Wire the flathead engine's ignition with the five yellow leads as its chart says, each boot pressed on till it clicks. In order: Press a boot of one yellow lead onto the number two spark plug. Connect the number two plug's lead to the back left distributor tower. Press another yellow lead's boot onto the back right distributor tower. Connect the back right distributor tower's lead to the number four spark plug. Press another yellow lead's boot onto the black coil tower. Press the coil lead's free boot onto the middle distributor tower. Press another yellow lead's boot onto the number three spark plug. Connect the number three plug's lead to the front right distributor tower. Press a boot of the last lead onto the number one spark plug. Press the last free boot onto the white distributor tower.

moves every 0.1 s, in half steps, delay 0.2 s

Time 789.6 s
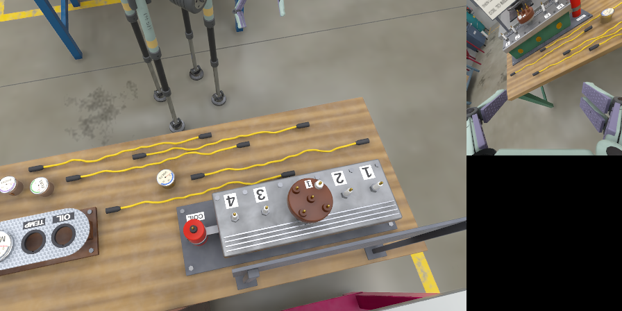C568 R523691444524565428410542508120e514695567

hold
B503497500
B511490500
B521480500
B530471500
B534466500
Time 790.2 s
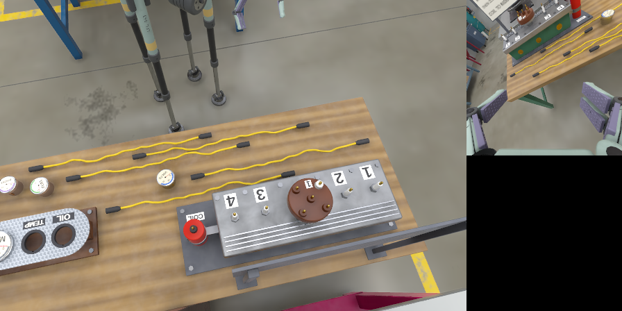C568 R522691441524565428410542508120e513695565

B534467499
B531471499
B524477500
B513487500
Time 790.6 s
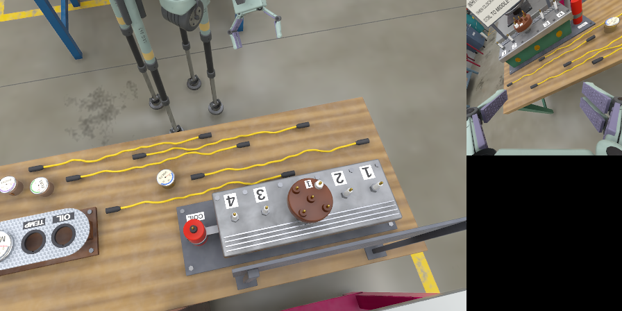C568 R519691421524565428410543508120e511695547

hold
hold
hold
hold
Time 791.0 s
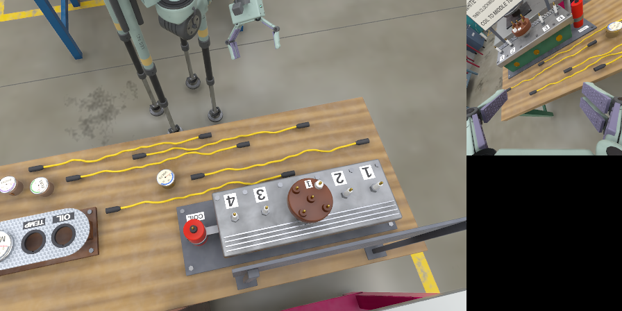C568 R518691414524565428410543508120e509695537

hold
hold
R497512486508508498460
R491526470518516495460
R488540453526524491460
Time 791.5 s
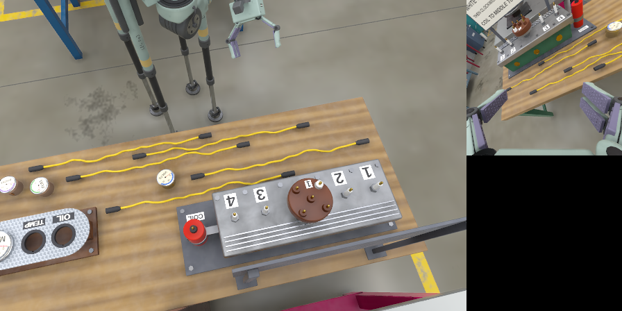C568 R518691415524565428410542508120e509695538

R484548443532532489460
R481556435539536488460
R479562429543538486460
R479564427543540486460
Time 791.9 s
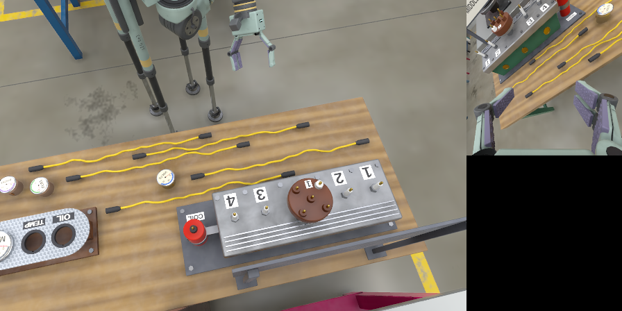C568 R516699406517575436415544530099e518687528

R481560431541540486460e564466358
R481562429543540486461e569494337
R481564429543540486500e559512328
R483564429543540486500e541522328
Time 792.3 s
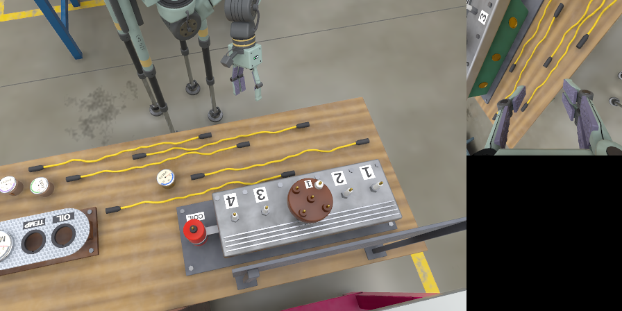C568 R512710393510589455430538560067e531674502

R483562433541538486500e520516341
R483560437539536486500
R486552447535532487500
R492544460526526491500
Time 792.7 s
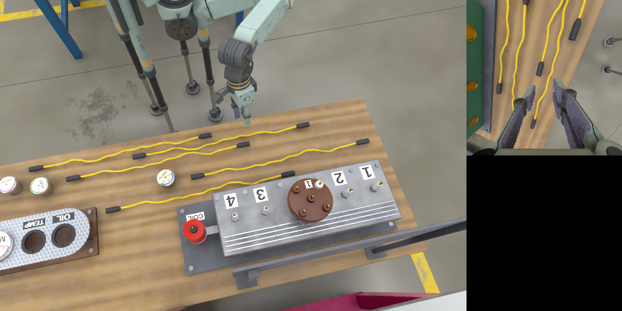C568 R509723379510598482455521587033e540677467

R495534474518518495500
R498520488510510496500
hold
R502500500
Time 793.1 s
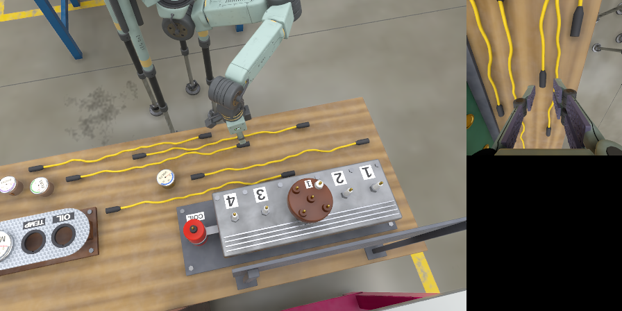C568 R506734368516599503477501597033e538677447

hold
R500502500498500500494
R500516498
R502530498
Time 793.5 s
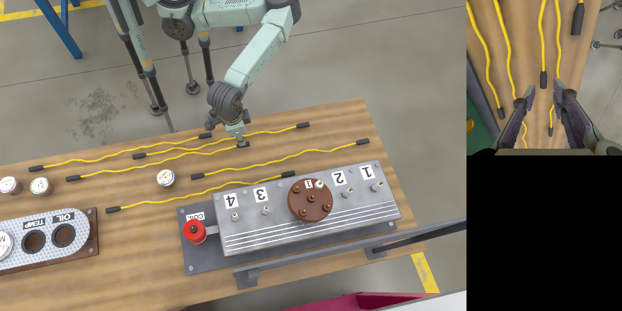C568 R506735368517598504478500598033e538677445

R504542498
R506546500
R506542500
R506536500
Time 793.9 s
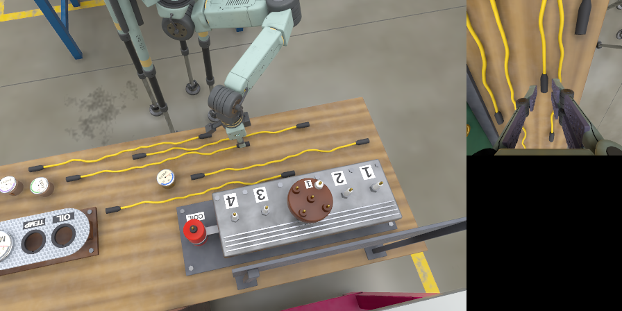C568 R506741367517598504478500598027e538680445

R504526500
R502518502
hold
R500502500
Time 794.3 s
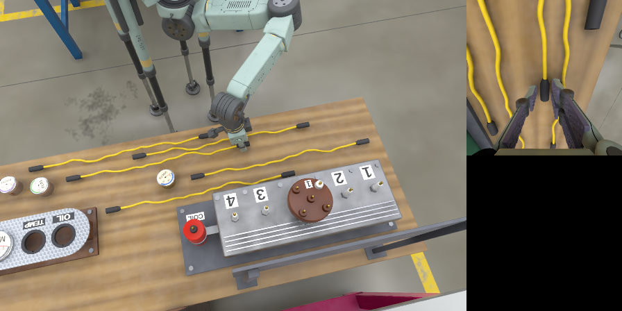C568 R508748367517598504478500598027e540683445

hold
R500500500500502500473
hold
R500502500500500500500
hold
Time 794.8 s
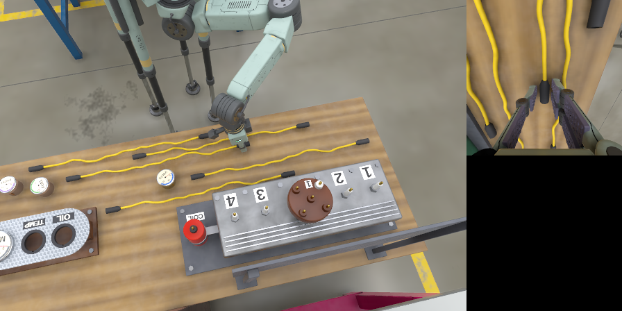C568 R508749368517598503479500598026e540684445

hold
hold
hold
hold
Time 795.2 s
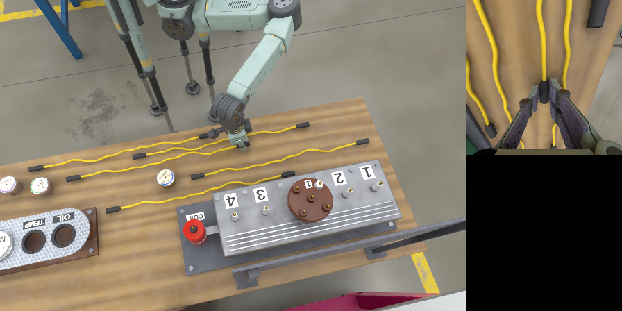C568 R508749368517598503479500598018e540684445

hold
hold
R502478498498498502500
R504454498494494504500
R508434496482484507500
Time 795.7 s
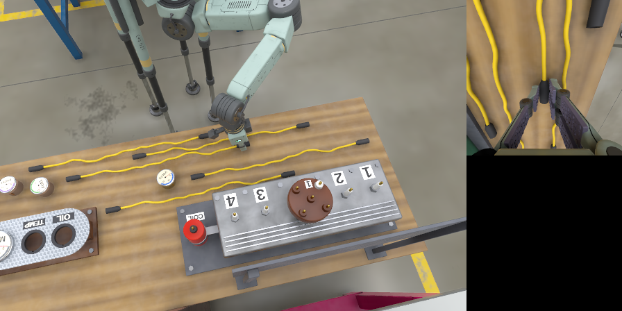C568 R508749368517598503479500598017e540684445

R514426491470472511500
R525420485461464514500
R531420483459462516500
R541422478457462516500
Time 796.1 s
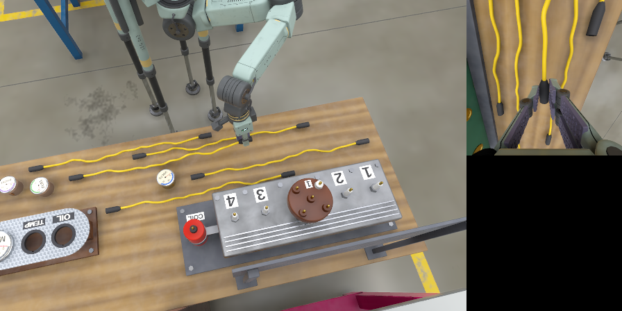C568 R510735366512599490465513593017e540681453

R547428476457462514500
R555430470455460514500
R559436470455462514500
R563442469455462516500
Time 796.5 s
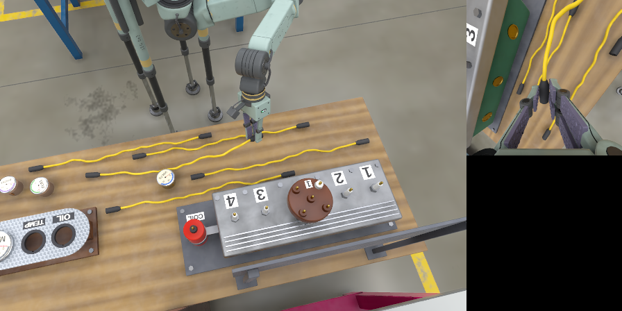C568 R519719361507593463438533571017e542681467

R567446467455462516500
R572448463455462516500
R572454463457462514500
R570458459457462514500e506534506
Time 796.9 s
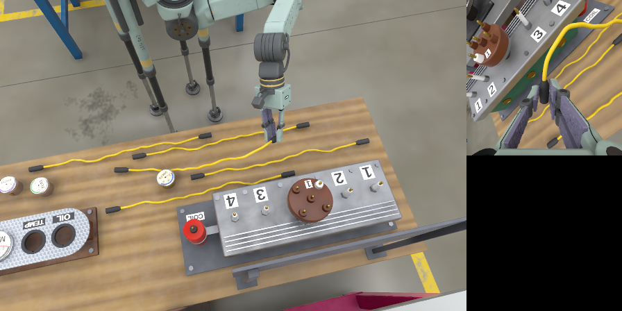C568 R532707355511578438418543539017e543687476

R570462455455460514500
R572464449455460516500
R572470447455460516500
R570476443455462514500
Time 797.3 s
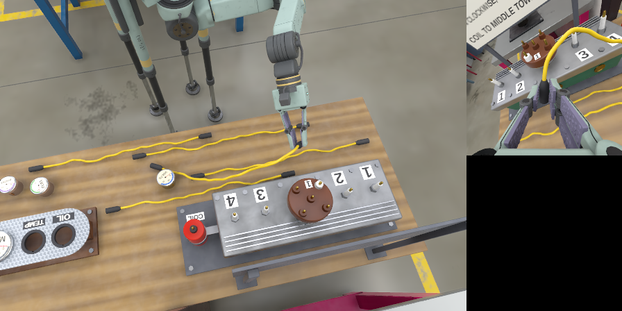C568 R545699347521561424409540507017e544693478

R569482439455460514500
R567486437455460514500
R563492436455460514500
R557496438459464514500
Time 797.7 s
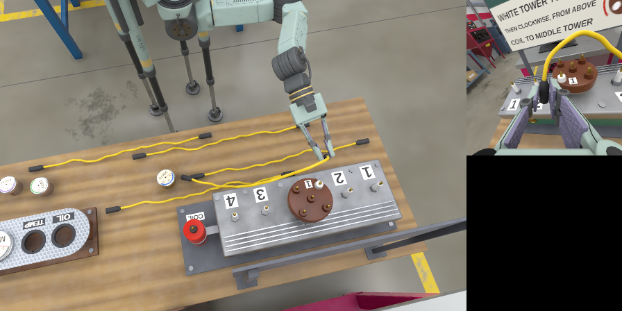C568 R560694336538539416408526470017e545701471

R550500442465468513500
R542504450476478507500
R530506459488488502500
R517504475
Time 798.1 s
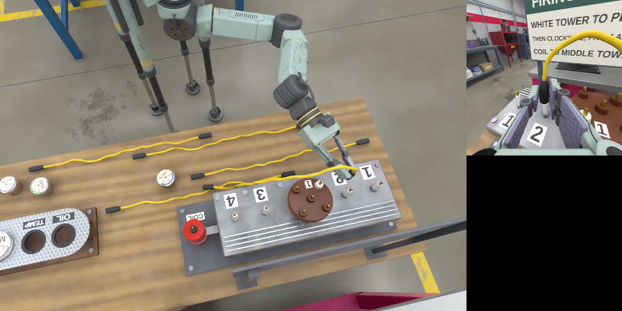C568 R574692322557520421419502442017e545713456

hold
hold
hold
hold
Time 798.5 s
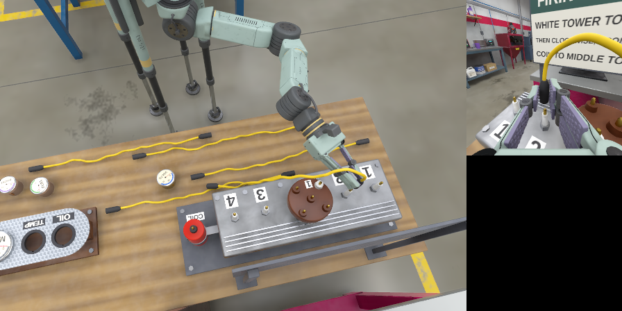C568 R577693318560517422421500439017e544716449

R498508498
R498516498
R498522498
R500520500
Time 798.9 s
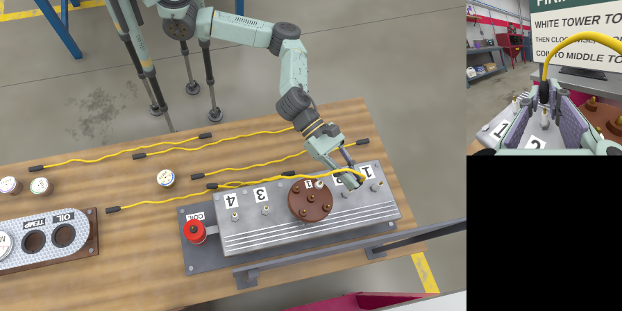C568 R577693318560517422421500439017e544717449

R500518500
R500516500
R500518500
R500520500
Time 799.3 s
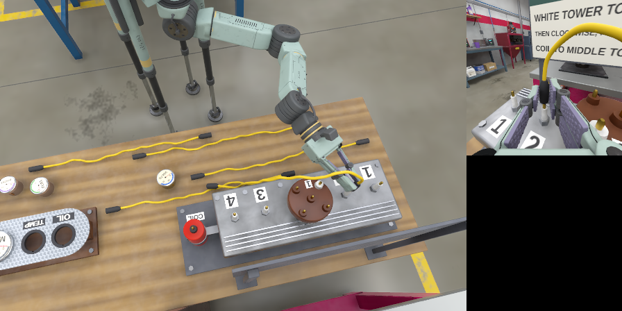C568 R577698317560517422421500439017e544719450

R500520500
R500526500500500502500e500508506
R500534500e500510508
R500540498e498516504
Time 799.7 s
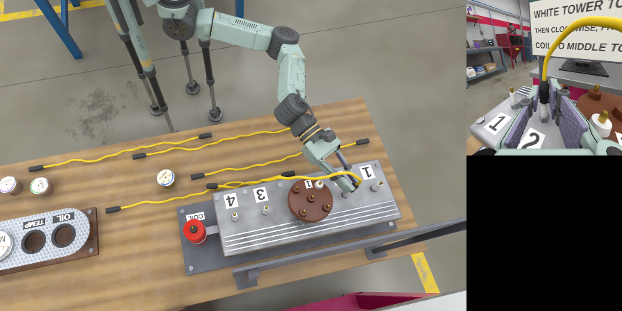C568 R577701317560516422421500439017e543722450

R500540498
hold
hold
R500516498
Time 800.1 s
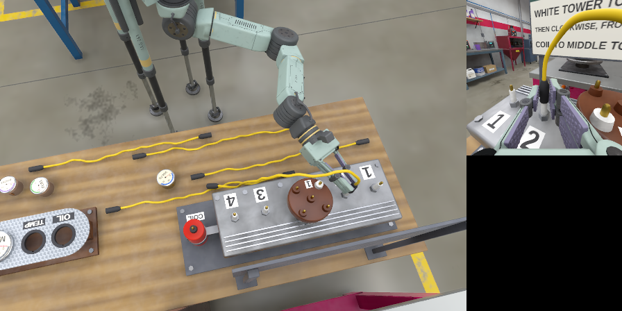C568 R577702318560513421421500439017e543725451

R500502500508500506511
R500500500506500504500
hold
hold
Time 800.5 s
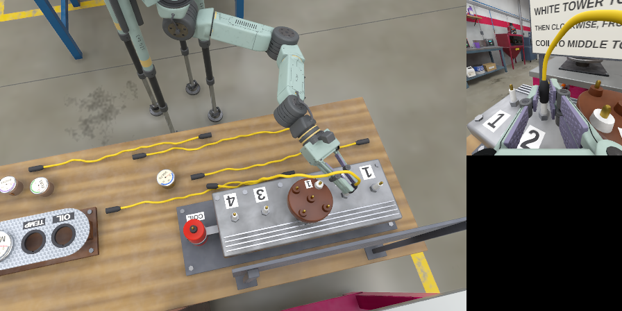C568 R577703317560516422421500439020e543723451

hold
hold
R485496517
R466492539500500502500
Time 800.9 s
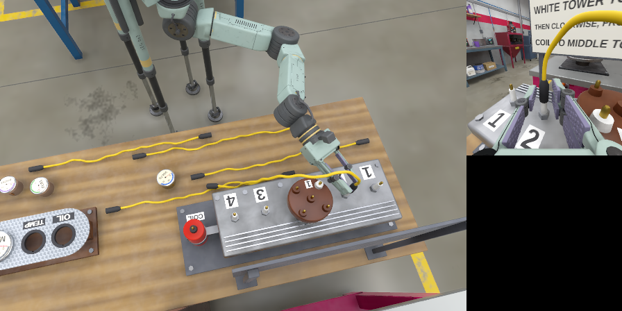C568 R576702317560517422421500439028e543723450

R446492560504498510500e506494538
R433494567509494520504e507482532
R413498573515492529500e507472524
R399504572517490535500e504472504
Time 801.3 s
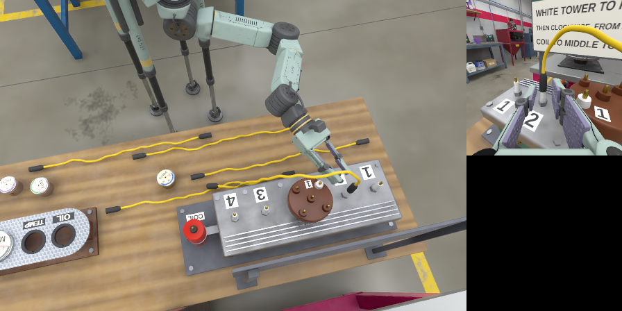C568 R569701326560521423421497438028e544723456

R389514562517490537500e502474490
R384524549517490537500
R380534535519490537500
R375542521518490539500e491478434
